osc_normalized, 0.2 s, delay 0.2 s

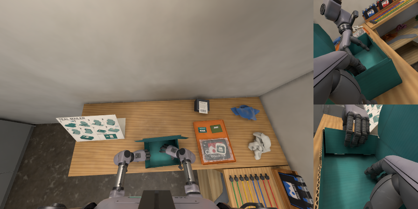R 144 -84 818, -23 24 -94, 56 83 7, 96, tips 15 -13 122, 26 105 125, 5 106 125, -16 107 122, -40 102 103. L 121 98 847, -7 -19 -98, -13 97 -18, 48, tips 15 -18 124, 24 -81 125, 5 -82 125, -14 -82 122, -35 -78 109. Base. Head 0 69. Camera 216 0 1793, 36 0 -93, 0 -100 0

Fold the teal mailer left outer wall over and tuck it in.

[0.000, 0.000, 0.000, 0.000, 0.000, 0.000, -0.85, 0.000, 0.000, 0.000, 0.000, 0.000, 0.000, 0.000, 0.000, 0.000, 0.000, 0.000, 0.000, 0.000, 0.000, 0.000, 0.001, -0.014, -0.009, -0.066, 0.078, -0.020, 0.14, 0.000, -0.007, 0.000, 0.000, 0.000, 0.000, 0.000, 0.000, 0.000, 0.000, 0.000, 0.000, 0.000, 0.000, 0.000, 0.000, 0.000, 0.000, 0.000, 0.000]
